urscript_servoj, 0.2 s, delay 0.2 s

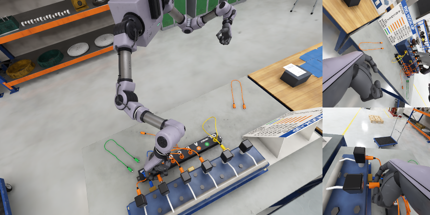R joints 17 52 74 19 -104 148, 395 -738 179, 36 -26 -90, -88 -40 -24, 3, tips 13 32 109, 22 55 110, 5 45 63, -12 43 56, -28 40 51. L joints 20 31 107 92 -100 68, 455 201 272, -49 -85 -18, -67 24 70, 12, tips 15 -28 109, 23 -65 110, 5 -44 74, -11 -40 66, -27 -38 59. Torso joints 500. Base. Camera 555 -848 893, -33 51 -79, 91 39 -13
servoj([0.2888, 0.9011, 1.2991, 0.3282, -1.8143, 2.5826]) # right
rq_move(247) # right
set_thumb([0.013, 0.032, 0.109]) # right
set_index([0.022, 0.055, 0.110]) # right
set_middle([0.005, 0.045, 0.063]) # right
set_ring([-0.012, 0.043, 0.056]) # right
set_little([-0.028, 0.040, 0.051]) # right
servoj([0.3513, 0.5474, 1.8740, 1.5987, -1.7526, 1.1932]) # left
rq_move(224) # left
set_thumb([0.015, -0.028, 0.109]) # left
set_index([0.023, -0.065, 0.110]) # left
set_middle([0.005, -0.044, 0.074]) # left
set_ring([-0.011, -0.040, 0.066]) # left
set_little([-0.027, -0.038, 0.059]) # left
set_torso([0.500])
set_base([0.000, 0.000, 0.0000])

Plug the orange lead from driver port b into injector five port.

servoj([0.4211, 0.8403, 1.1522, 0.2157, -1.8076, 2.5526]) # right
rq_move(255) # right
set_thumb([0.015, 0.043, 0.104]) # right
set_index([0.021, 0.045, 0.104]) # right
set_ring([-0.012, 0.042, 0.056]) # right
servoj([0.3539, 0.5439, 1.8722, 1.5961, -1.7546, 1.1934]) # left
rq_move(223) # left
set_index([0.022, -0.064, 0.110]) # left
set_middle([0.005, -0.044, 0.073]) # left
set_ring([-0.012, -0.040, 0.066]) # left
set_base([0.000, 0.000, 0.0001])
